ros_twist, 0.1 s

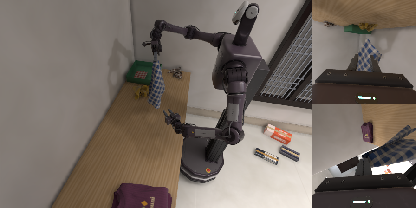R 546 2 573, -17 86 -49, -7 -50 -86, 3. L 422 121 209, 58 -81 -12, 81 58 -2, 33. Base. Camera 357 987 1145, 12 -70 -70, -98 -20 2

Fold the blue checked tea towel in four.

right_twist: {linear: {x: -0.044, y: 0.011, z: 0.042}, angular: {x: 0.00, y: 0.01, z: 0.35}}
right_gripper: {position: 0.003}
left_twist: {linear: {x: -0.040, y: 0.016, z: -0.061}, angular: {x: -0.29, y: -0.22, z: -0.39}}
left_gripper: {position: 0.033}
cmd_vel: {linear: {x: 0.000, y: 0.000}, angular: {z: 0.00}}
